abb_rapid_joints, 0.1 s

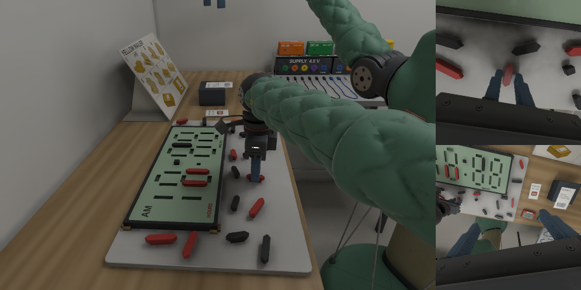R joints -4 126 31 110 -47 98 -146, 555 -419 408, 0 0 -100, 0 -100 0, 110. L joints 104 20 -97 118 100 -82 66, 563 -108 38, 0 0 -100, -51 -86 0, 24. Torso joints 465. Camera 832 403 450, -28 -82 -50, -94 33 -3
T_ROB_R: MoveAbsJ [-3.9,126.0,31.3,109.5,-47.4,98.1,-145.7], vmax, fine, tool0;
T_ROB_R: g_MoveTo 110.0;
T_ROB_L: MoveAbsJ [103.6,19.8,-96.9,118.1,100.0,-82.1,66.3], vmax, fine, tool0;
T_ROB_L: g_MoveTo 23.7;
Set_torso [464.6];

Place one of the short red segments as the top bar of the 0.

T_ROB_L: MoveAbsJ [103.4,19.8,-97.1,118.2,99.8,-82.0,66.3], vmax, fine, tool0;
T_ROB_L: g_MoveTo 0.0;
